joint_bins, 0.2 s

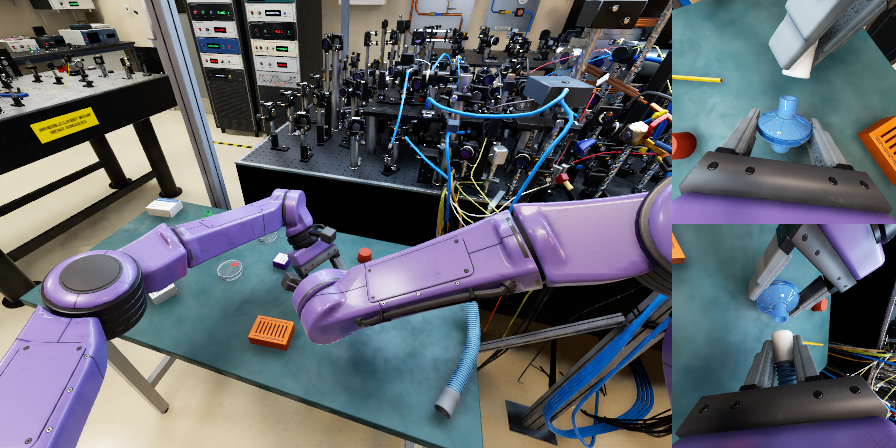R joints 132 8 57 114 -75 -84 -130, 492 -23 820, 64 -20 -74, 73 -14 67, 27. L joints 96 17 72 59 111 98 -138, 547 20 770, -39 -47 -80, -65 75 -12, 66. Torso joints 552. Base. Camera 137 3 1281, 79 2 -62, 3 -100 0

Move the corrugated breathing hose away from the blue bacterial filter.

127 132 135 130 145 124 120 1 128 128 128 128 128 128 128 238 128 128 128 128
